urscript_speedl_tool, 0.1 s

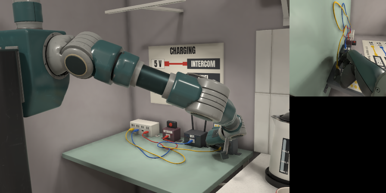R 298 430 1142, 44 67 60, -80 0 59, 2, tips 16 34 107, 19 56 109, 7 45 62, -10 43 56, -22 42 50. Base. Camera 455, -1 17 99, 100 5 0

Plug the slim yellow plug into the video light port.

speedl(in_tool([-0.005, -0.006, 0.008, -0.03, -0.02, 0.03]), a=5)
rq_move(255)
set_thumb([0.000, 0.000, 0.000])
set_index([0.000, 0.000, 0.000])
set_middle([0.000, 0.000, 0.000])
set_ring([0.000, 0.000, 0.000])
set_little([0.000, 0.000, 0.000])
set_base([0.000, 0.000, 0.00])
